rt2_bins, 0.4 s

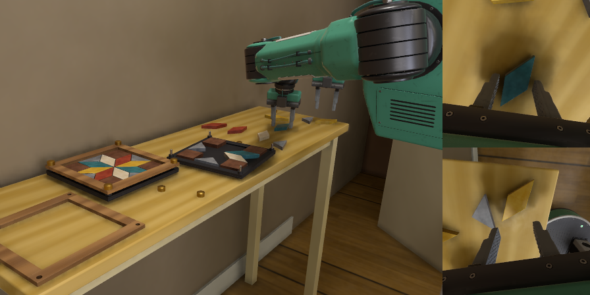R 506 -449 931, 0 0 -100, -94 -33 0, 51. L 583 -283 881, 5 -13 -99, -93 -36 0, 52. Base. Camera -171 976 1280, 60 -73 -33, -76 -64 4

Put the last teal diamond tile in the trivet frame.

0 128 128 128 128 128 128 137 128 128 128 128 128 128 218 128 128 128
